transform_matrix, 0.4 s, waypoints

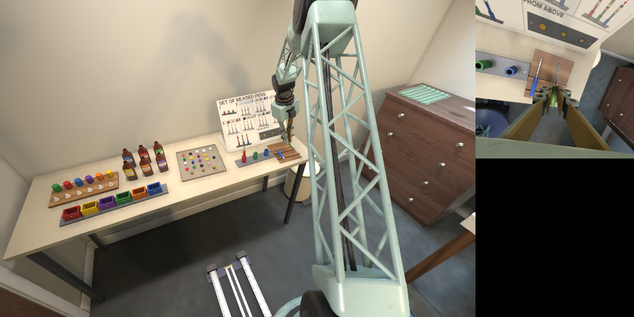R 829 -444 96, -6 -21 -98, 14 -97 20, 12. Camera 58 178 803, 69 -28 -67, -38 -92 0
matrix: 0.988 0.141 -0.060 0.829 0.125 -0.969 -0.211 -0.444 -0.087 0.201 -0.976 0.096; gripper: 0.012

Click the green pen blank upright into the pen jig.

matrix: 0.878 0.299 0.374 0.823 0.396 -0.893 -0.214 -0.383 0.269 0.336 -0.903 0.143; gripper: 0.000
